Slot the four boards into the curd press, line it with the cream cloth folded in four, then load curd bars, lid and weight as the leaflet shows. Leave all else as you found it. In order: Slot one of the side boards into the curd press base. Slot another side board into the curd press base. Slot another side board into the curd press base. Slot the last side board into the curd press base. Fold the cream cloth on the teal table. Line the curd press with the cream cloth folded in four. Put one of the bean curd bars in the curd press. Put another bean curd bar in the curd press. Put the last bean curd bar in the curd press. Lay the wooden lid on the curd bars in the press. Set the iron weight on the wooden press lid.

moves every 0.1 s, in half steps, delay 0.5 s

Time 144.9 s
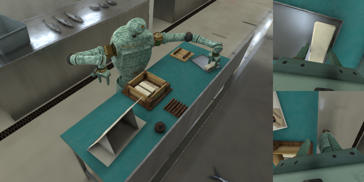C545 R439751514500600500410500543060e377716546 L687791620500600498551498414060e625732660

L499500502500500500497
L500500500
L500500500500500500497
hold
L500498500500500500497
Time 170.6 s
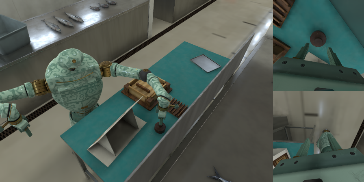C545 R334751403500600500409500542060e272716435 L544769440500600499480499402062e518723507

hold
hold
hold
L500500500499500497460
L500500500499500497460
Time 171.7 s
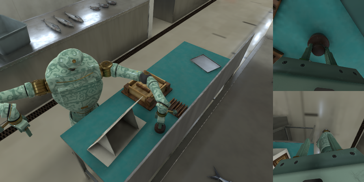C545 R334751403500600500409500542060e272716435 L544783440501600499480499402039e518731509

L496380502
L494380513
L492390526
L486410556
L479428580
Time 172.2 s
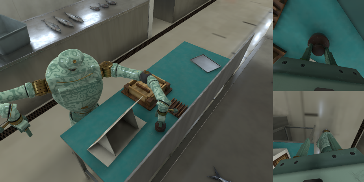C545 R335751403499600500409499542060e273716435 L544776440501600500480500402039e518729509

L477452601
L476472607
L473482610
L473484610
L473486610
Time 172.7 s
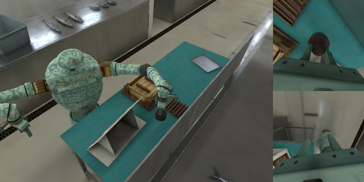C545 R335751403499600500409499542060e272716435 L542751448501600500480500402039e519716513

L473486610
L474488608
L475492604
L479494585
L483492564
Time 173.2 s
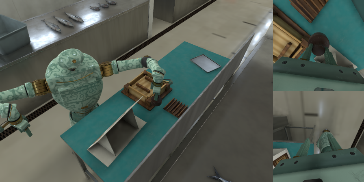C545 R335751403499600500409499542060e273716435 L537747474502600499480500402039e521718541

L486492556
L485492558
L483494575
L478498596e439496586
L476502607e422494597
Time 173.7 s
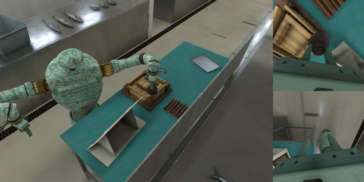C545 R335751403499600500409500542060e272716435 L531747503501600499480499402039e516727564

L476504602e414488591
L484518569e433494563
L491532530e459504535
L495522507e483506515
Le494494505
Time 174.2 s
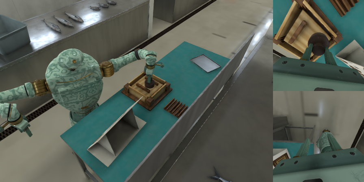C545 R335751403499600500409499542060e273716435 L527748521501600499480499402039e505728581

hold
hold
L498508503e493504507
L498526503e488506511
L498530503e488508511
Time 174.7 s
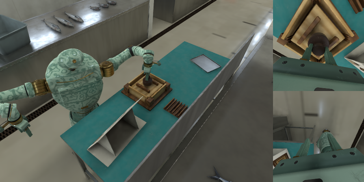C545 R335751403499600500409499542060e272716435 L524756536501600499480499402039e490729595

L498524503e490506508
L497510501
hold
hold
L497492501497500501500
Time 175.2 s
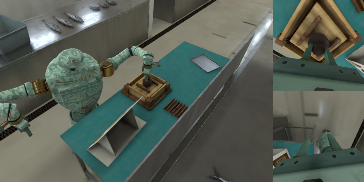C545 R335751403499600500409500542060e272716435 L524761536501600499480499402039e489730596

hold
L497490501500500500500
hold
hold
hold
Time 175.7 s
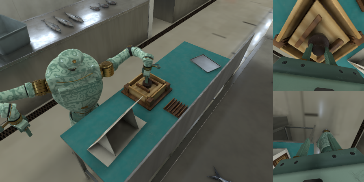C545 R335751403499600500409500542060e273717435 L524764537501600500480500402039e488730597

L499498502500500500517
hold
hold
L500500500
L500500500
L499482502
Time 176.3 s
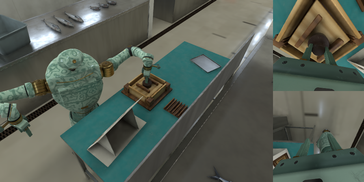C545 R335751403499600500409499542060e273717435 L524764537501600499480500402039e488731597

L499458502497500501504
L503436509
L509424523
L519438547
L533460573
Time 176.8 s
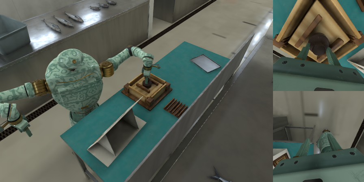C545 R334751403499600500409500542060e273717435 L524764537501600500480500402056e488730597

L541476589
L542482591
L542484591
L542484591
L543484593
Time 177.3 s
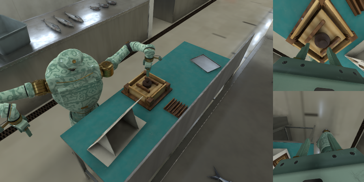C545 R334751403500600500409500542060e273717435 L527748544501600498480498402060e486721598

L542484591
L535486580
L529490564502500497500e503490495
L517496538
L506500516
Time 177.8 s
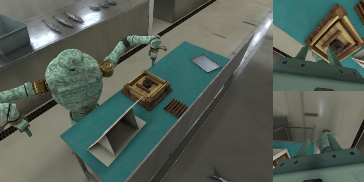C545 R334751403500600500409500542060e273717435 L537743566500600498480498402060e477712601

hold
hold
hold
hold
hold
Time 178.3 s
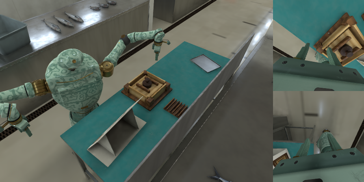C545 R334751403500600500409500542060e273717435 L545740584501600499480499402060e477706599

hold
hold
hold
hold
hold
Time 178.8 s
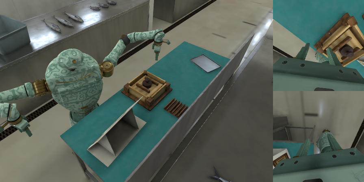C545 R334751403500600500409500542060e273717435 L545740585501600499480499402060e477706600

hold
hold
hold
hold
hold
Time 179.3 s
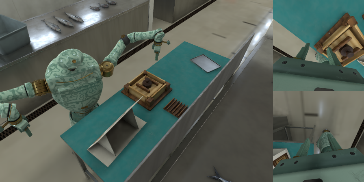C545 R334751403500600500409500542060e273717435 L545740585501600499480499402060e477706600

done
